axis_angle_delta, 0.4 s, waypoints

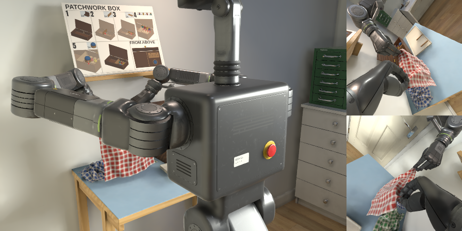R 563 -62 243, 18 0 -98, -1 100 0, 0, tips 16 45 122, 24 57 125, 6 49 122, -10 43 56, -22 41 51. L 568 112 257, 24 1 -97, 0 100 1, 0, tips 16 -46 122, 23 -53 124, 6 -53 124, -10 -43 56, -22 -42 51. Base. Camera -540 554 604, 79 -56 -26, -59 -81 -2

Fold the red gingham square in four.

right position: 0.9 0.3 -2.3; rotation: 0.00 -1.00 0.00 7.7; gripper: 0.0; thumb: 0.1 0.9 -0.4; index: -0.2 -0.8 -0.3; middle: 0.0 -0.1 -0.1; ring: 0.0 0.0 0.0; little: 0.0 0.0 0.0
left position: -0.1 0.1 -2.0; rotation: -0.05 -1.00 0.00 6.1; thumb: 0.1 -0.8 -0.3; index: -0.1 0.5 -0.2; middle: 0.0 0.5 -0.2; ring: 0.0 0.0 0.0; little: 0.1 0.1 0.0
base: 0.0 0.0 0.0
